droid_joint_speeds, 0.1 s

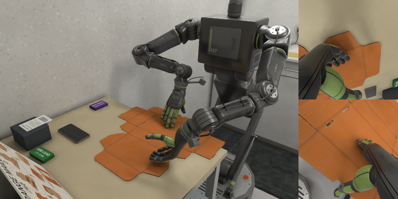R joints 65 33 -94 123 40 -83 83, 354 -60 815, -24 -4 -97, 95 17 -25, 96, tips 17 5 126, 22 141 101, 3 155 100, -17 139 104, -39 125 83. L joints 58 13 -42 46 75 -62 126, 688 54 879, 44 -88 -16, 7 -14 99, 73, tips 15 -3 124, 21 -91 125, 4 -91 125, -12 -91 122, -28 -93 108. Torso joints 415. Base. Camera 1176 509 1402, -65 -61 -44, -68 73 -2

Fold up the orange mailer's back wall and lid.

[0.00, 0.00, 0.00, 0.00, 0.00, 0.00, 0.00, 0.00, 0.000, 0.000, 0.000, 0.000, 0.000, 0.000, 0.011, -0.003, 0.003, 0.011, -0.033, 0.021, 0.000, 0.000, 0.000, 0.00, 0.00, 0.00, 0.01, 0.00, 0.00, 0.00, 0.24, 0.000, 0.000, 0.000, 0.000, 0.000, 0.000, 0.000, 0.000, 0.000, 0.000, 0.000, 0.000, 0.000, 0.000, 0.000, 0.000, 0.000, 0.000, 0.00]
